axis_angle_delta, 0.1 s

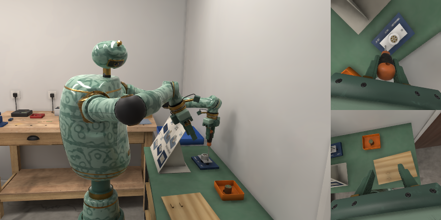R 438 -200 354, 46 12 -88, 25 -97 0, 59. L 590 264 199, -3 5 -100, 69 72 2, 32. Base. Camera 342 -1260 686, -2 98 -21, 100 2 4

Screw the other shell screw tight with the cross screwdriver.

right position: 0.1 0.0 0.0
left position: 0.0 -0.1 -0.3; rotation: -0.05 0.05 -1.00 7.0; gripper: 0.0
base: 0.0 0.0 0.0
